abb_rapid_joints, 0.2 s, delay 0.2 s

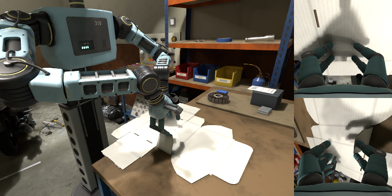R joints 61 30 -79 89 -103 60 -28, 492 -3 936, 7 46 -88, -12 -88 -47, 58, tips 19 -37 131, 19 37 131, -19 36 131, -19 -37 131. L joints 40 41 -71 110 -129 87 -34, 378 135 867, 0 -1 -100, -14 -99 1, 47, tips 18 32 131, 19 -31 130, -19 -31 130, -19 31 130. Torso joints 796. Base. Camera 742 -449 1257, -56 73 -39, 80 59 -6
T_ROB_R: MoveAbsJ [60.8,29.7,-78.9,88.9,-102.6,60.3,-28.3], vmax, fine, tool0;
T_ROB_R: g_MoveTo 57.7;
T_ROB_R: Set_thumb [18.6,-37.0,131.4];
T_ROB_R: Set_index [18.6,36.9,131.3];
T_ROB_R: Set_middle [-18.6,36.4,131.0];
T_ROB_R: Set_ring [-18.6,-36.5,131.2];
T_ROB_L: MoveAbsJ [40.1,41.3,-70.6,110.1,-129.1,86.8,-34.5], vmax, fine, tool0;
T_ROB_L: g_MoveTo 46.6;
T_ROB_L: Set_thumb [18.3,32.2,130.5];
T_ROB_L: Set_index [18.6,-30.6,130.0];
T_ROB_L: Set_middle [-18.6,-30.5,129.8];
T_ROB_L: Set_ring [-18.6,31.0,130.3];
Set_torso [796.2];
Set_base [0.0,0.0,0.0];

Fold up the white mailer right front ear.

T_ROB_R: MoveAbsJ [57.1,48.9,-78.9,115.9,-106.3,60.0,-19.4], vmax, fine, tool0;
T_ROB_R: g_MoveTo 57.8;
T_ROB_R: Set_thumb [18.6,-36.7,131.7];
T_ROB_R: Set_index [18.6,36.6,131.4];
T_ROB_R: Set_middle [-18.6,37.3,131.0];
T_ROB_R: Set_ring [-18.6,-37.0,131.3];
T_ROB_L: MoveAbsJ [39.9,40.8,-71.0,108.9,-129.5,86.3,-34.7], vmax, fine, tool0;
T_ROB_L: g_MoveTo 54.7;
T_ROB_L: Set_thumb [18.7,35.7,131.3];
T_ROB_L: Set_index [18.6,-35.5,130.8];
T_ROB_L: Set_middle [-18.6,-34.9,130.6];
T_ROB_L: Set_ring [-18.6,34.7,131.0];
